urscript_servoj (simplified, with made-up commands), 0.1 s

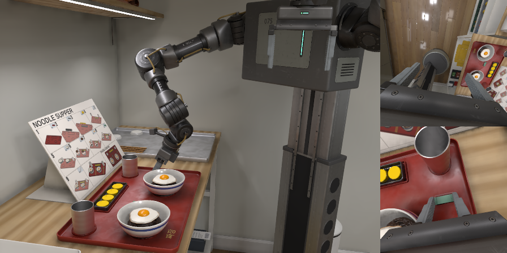R joints 69 26 -125 104 -71 -52 42, 429 -307 829, 34 -33 -88, -70 -72 0, 43. L joints 138 39 -107 139 -70 35 -128, 359 237 1274, 0 0 -100, 66 -75 0, 110. Torso joints 879. Base. Camera 979 696 1324, -56 -79 -26, -82 57 2
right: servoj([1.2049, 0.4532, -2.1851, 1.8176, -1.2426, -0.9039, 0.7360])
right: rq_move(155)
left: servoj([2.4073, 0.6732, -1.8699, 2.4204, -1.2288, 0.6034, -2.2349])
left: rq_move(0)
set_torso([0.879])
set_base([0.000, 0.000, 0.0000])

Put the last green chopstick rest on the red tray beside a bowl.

right: servoj([1.2137, 0.4544, -2.1808, 1.8339, -1.2652, -0.8998, 0.7564])
right: rq_move(178)
set_base([0.000, 0.000, 0.0003])
